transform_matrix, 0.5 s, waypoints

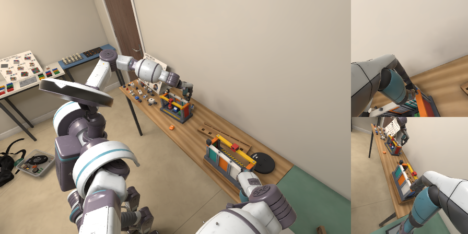R 430 -568 344, 0 0 -100, 71 70 0, 119, tips 21 -14 152, 30 130 154, 6 130 154. L 803 200 202, 3 1 -100, -98 -20 -4, 5, tips 22 -40 153, 24 -76 155, 9 -56 79. Camera 105 -689 1065, 39 62 -68, 78 -61 -11
right matrix: -0.705 0.710 0.002 0.430 0.710 0.705 -0.002 -0.568 -0.003 0.000 -1.000 0.344; gripper: 0.119; thumb: 0.021 -0.014 0.152; index: 0.030 0.130 0.154; middle: 0.006 0.130 0.154
left matrix: 0.204 -0.978 0.035 0.803 -0.979 -0.203 0.008 0.200 -0.001 -0.036 -0.999 0.202; gripper: 0.005; thumb: 0.022 -0.040 0.153; index: 0.024 -0.076 0.155; middle: 0.009 -0.056 0.079

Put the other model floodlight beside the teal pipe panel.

right matrix: -0.707 0.707 0.002 0.430 0.707 0.707 -0.002 -0.569 -0.003 0.000 -1.000 0.344; middle: 0.006 0.130 0.155
left matrix: 0.185 -0.982 0.042 0.802 -0.982 -0.184 0.032 0.198 -0.024 -0.047 -0.999 0.194; gripper: 0.000; thumb: 0.023 -0.049 0.151; index: 0.025 -0.067 0.153; middle: 0.009 -0.055 0.079
